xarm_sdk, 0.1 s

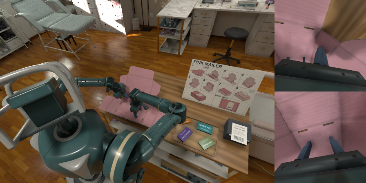R 421 -50 15, 0 0 -100, -100 1 0, 60. L 497 80 55, 28 -32 -91, 96 10 26, 0. Base. Camera -60 -378 897, 56 36 -74, 44 -89 -10
right.set_servo_cartesian([421.2, -50.4, 14.9, 179.9, 0.1, -90.6])
right.set_gripper_position(464)
left.set_servo_cartesian([497.2, 80.1, 55.4, 164.0, 19.6, 90.6])
left.set_gripper_position(0)
base.move(0.0, 0.0, 0.0)

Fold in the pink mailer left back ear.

right.set_servo_cartesian([420.9, -50.8, 7.4, 179.3, 0.1, -90.5])
right.set_gripper_position(465)
left.set_servo_cartesian([491.7, 83.6, 57.8, 164.5, 20.0, 90.7])
base.move(0.0, -0.1, 0.0)
